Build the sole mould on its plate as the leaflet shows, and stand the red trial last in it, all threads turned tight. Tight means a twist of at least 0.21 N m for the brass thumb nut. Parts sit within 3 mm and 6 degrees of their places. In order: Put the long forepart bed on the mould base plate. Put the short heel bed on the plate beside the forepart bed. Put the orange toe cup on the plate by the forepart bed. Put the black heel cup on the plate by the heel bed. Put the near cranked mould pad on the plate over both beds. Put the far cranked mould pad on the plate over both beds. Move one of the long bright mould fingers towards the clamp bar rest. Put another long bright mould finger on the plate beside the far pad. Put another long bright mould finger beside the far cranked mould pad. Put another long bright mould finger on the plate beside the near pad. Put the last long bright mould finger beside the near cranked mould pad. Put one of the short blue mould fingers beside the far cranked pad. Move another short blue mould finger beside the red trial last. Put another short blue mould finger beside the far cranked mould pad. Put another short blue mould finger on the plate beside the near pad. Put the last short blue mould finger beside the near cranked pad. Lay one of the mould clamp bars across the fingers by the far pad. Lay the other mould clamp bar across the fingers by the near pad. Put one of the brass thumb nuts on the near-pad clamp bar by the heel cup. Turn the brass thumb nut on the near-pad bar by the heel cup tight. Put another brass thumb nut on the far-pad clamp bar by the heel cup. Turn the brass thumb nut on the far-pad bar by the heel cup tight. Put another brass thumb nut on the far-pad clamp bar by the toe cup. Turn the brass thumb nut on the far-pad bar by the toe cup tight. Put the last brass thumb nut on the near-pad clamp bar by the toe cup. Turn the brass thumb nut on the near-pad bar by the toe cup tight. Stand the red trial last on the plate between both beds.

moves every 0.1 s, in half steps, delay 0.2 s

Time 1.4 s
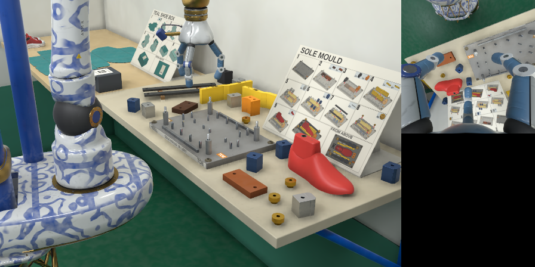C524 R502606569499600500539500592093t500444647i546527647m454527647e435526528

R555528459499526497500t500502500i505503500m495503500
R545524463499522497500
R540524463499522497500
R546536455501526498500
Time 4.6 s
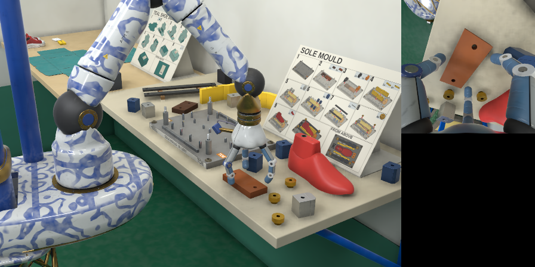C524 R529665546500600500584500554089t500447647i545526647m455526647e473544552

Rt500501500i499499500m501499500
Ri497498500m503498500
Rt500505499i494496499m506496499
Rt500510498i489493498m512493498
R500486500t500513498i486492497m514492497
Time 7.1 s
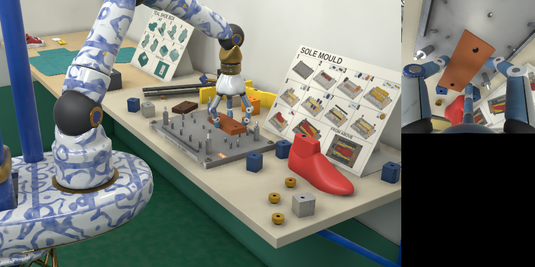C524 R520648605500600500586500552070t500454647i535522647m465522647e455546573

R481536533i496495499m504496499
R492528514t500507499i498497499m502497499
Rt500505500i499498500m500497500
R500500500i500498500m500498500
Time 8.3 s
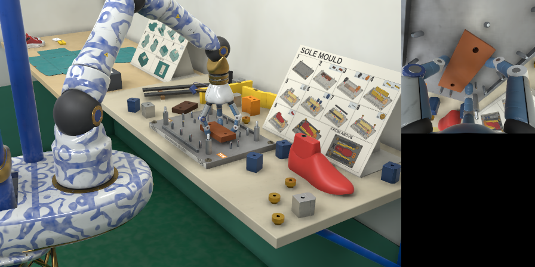C524 R514660615504600500586497551070t500454647i535522647m465522646e454552581

R500500500i496496499m504496499
R500500500t500506499i498497499m502497499
Rt500504500i500498500m500498500
Rt500502500i500499500m500499500
Rt500499500i499500500m500500501
Ri501500500m499500500
Rt500499500i502501500m499501500
Rt500498500i503501500m498501500
Rt500497500i504501500m497502500
Rt500491500i510504500m489504500
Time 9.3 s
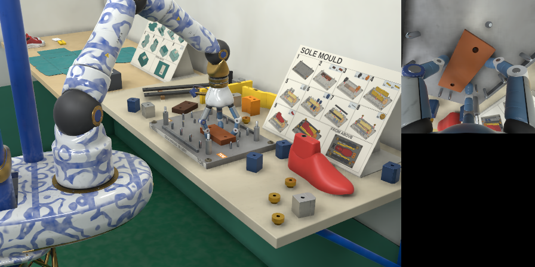C524 R514661615504600500586497551072t500452647i535523646m465523647e454553581

Rt500494500
Rt500498500i507503500m492502500
hold
Ri502500500
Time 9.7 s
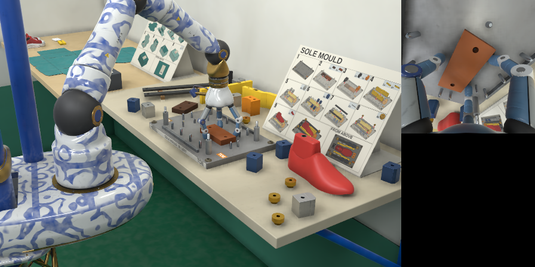C524 R514661615504600500586497551089t500446647i544527646m455527647e454553581

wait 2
R500498500
R500488500e501490498
R500474500e500474500
R500460500e500460500
R500448500e499452497
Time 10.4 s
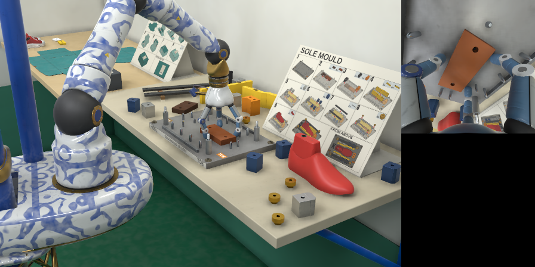C524 R514659615504600500586497551090t500447647i546527646m455526647e454550581

R498446499e497452497
R498452499e498456499
R500458500e500458500
R500460500e502460501
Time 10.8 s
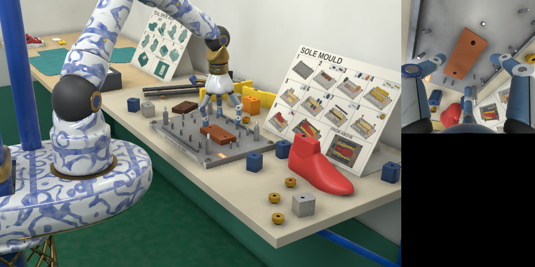C524 R514648615504600500586497551090t500447647i546527646m455526647e453539581

R501464498e502462501
R501476498e504468506
R500490500
hold
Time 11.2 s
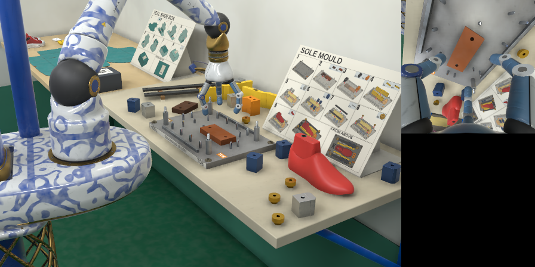C524 R514640615504600500586497551090t500447647i546527646m454526647e454531581

hold
hold
hold
hold
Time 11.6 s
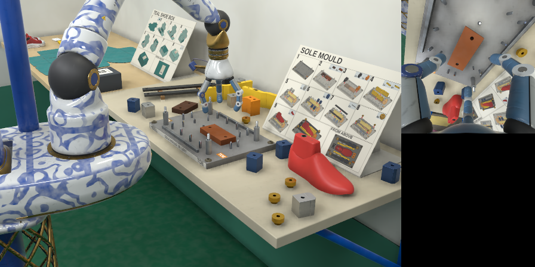C524 R514640615504600500586497551090t500447647i546527646m454526647e454531581

B501504501
B503511504
B504518506
B506524508
B508531510
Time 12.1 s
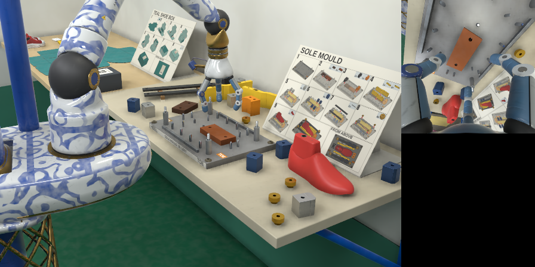C524 R513640619504600500585497552090t500447647i546527646m454526647e453531586

B509536512
B510541513
B510546515
B511549516
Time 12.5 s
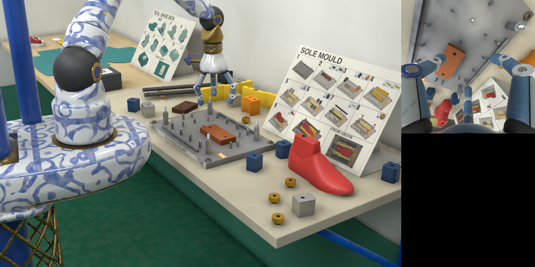C524 R509640637504600500584497555090t500447647i546527646m454526647e450531604

B513553517
B513555518
B513558519
B513558519
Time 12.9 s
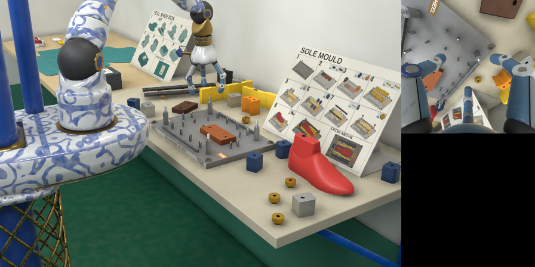C524 R501640665504600500581497559090t500447647i546527646m454526647e443531629

B514557519
B514558519
B513555518
B512552517
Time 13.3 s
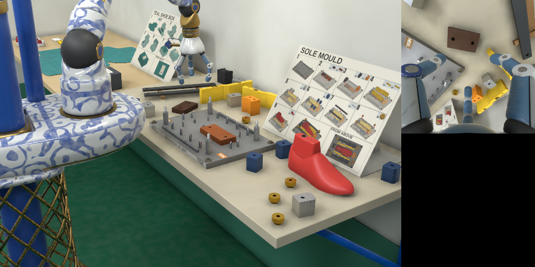C524 R490640696504600501577497564090t500447647i546527646m454526647e434531656

B511549516
B510544515
B510541513
B509536511
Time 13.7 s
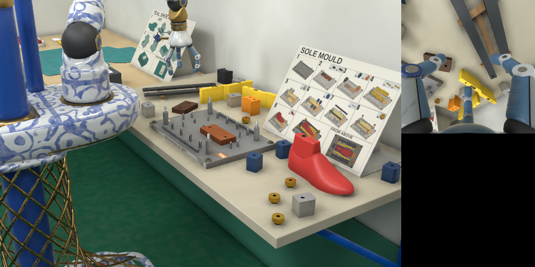C524 R479640722504600501574497567090t500447647i546527646m454526647e425531679

B507529510
B506523508
B504517505
B502510503
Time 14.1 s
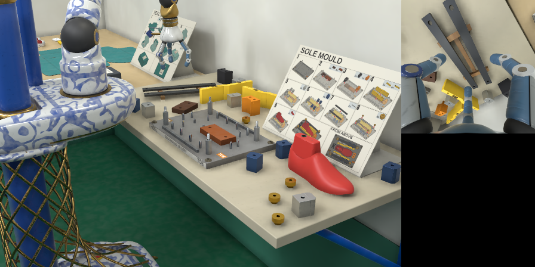C524 R471640740504600501571497570090t500447647i546527646m454526647e420531694

hold
hold
hold
hold
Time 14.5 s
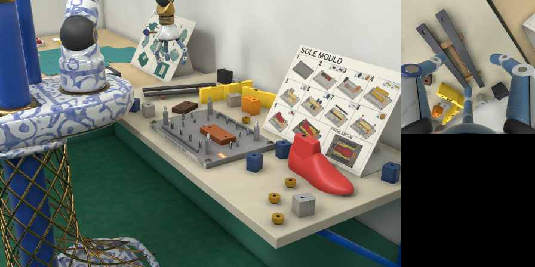C524 R469640744504600501571497570090t500447647i546527646m454526647e418531696

hold
hold
R504502482500498500500
R508506463500496500500t500503500i498498500m502499500
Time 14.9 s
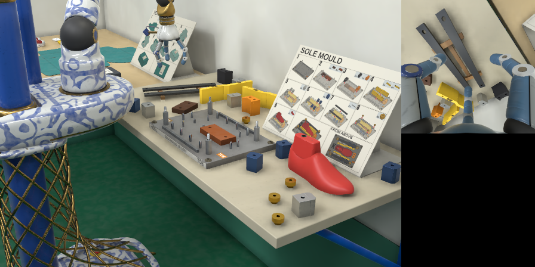C524 R469640744504600501571497570090t500447647i546527646m454526647e418531696

R513506447500494500500t500502500i497498500m503498500
R517510432499494502500t500506500i492495500m508495500
R521514415499492502500t500500499i499500500m501500500
R523516402499490502500t500505499i494497499m506497499
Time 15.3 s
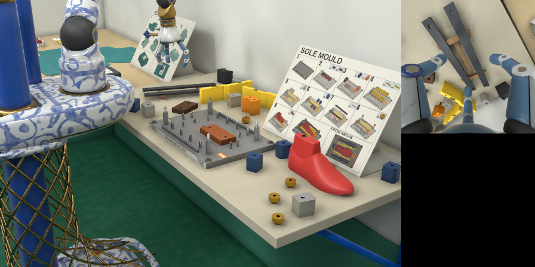C524 R471641734504600501568497573085t500449647i544525646m456525647e421527691

R525518396498490503500t500499500i502501500m498501500
R527520394498490503500
R527524394499490502500t500499500
R526526398499490502500e538494471
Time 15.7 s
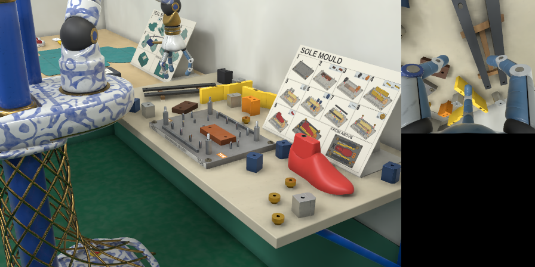C524 R476645713502600501563498578078t500452646i540523646m460523646e429522683

R522528410499490502500
R518530425497492500500
R513530444497494500500
R507526468
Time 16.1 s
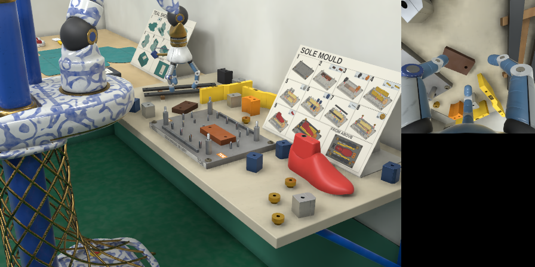C524 R481651692500600501557499582082t500451646i542524646m458524647e438521676

R504516485
hold
hold
hold
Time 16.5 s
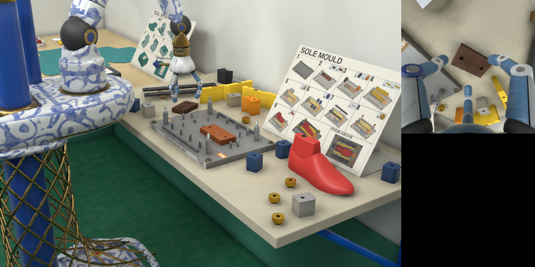C524 R483656685500600500555500584082t500451646i542524646m458524647e442523676

hold
R499516502
R499534502
R500540503502498501500
R499538502t500503500i497499500m502499500
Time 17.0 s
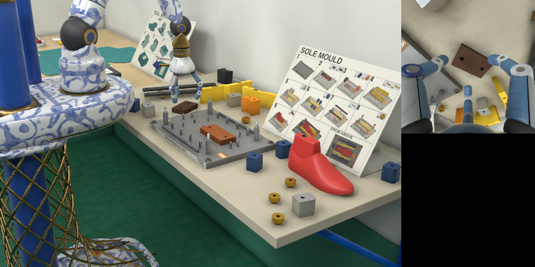C524 R482658685500600500555500584082t500451646i542524646m458524647e445525677

R500530500t500509500i493496500m507496500
R500520500t500512500i490494500m510494500
R500510500t500511500i490494500m510494500
Rt500502500i496498499m504498499
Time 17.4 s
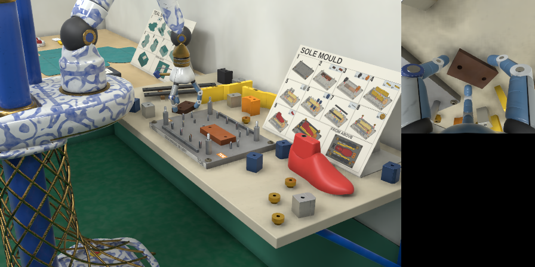C524 R482666686499600500554500584073t500457646i539522647m461522647e450529678

Rt500505499i493496498m508496498
Rt500509497i488493496m513493496
R500496500
R500480497t500512497i486492496m514492496
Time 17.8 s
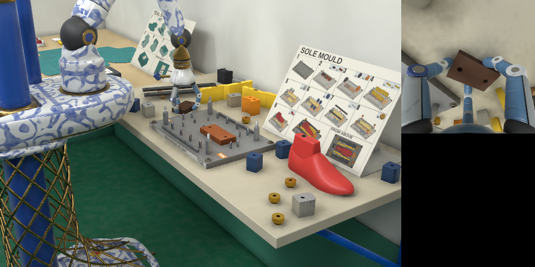C524 R482667686499600500554500584062t500461646i533519646m466520646e450530678

R498462496500502500500t500511498
R497452490500516500500
R498450483500530500500m513491497
R498456476500540500500
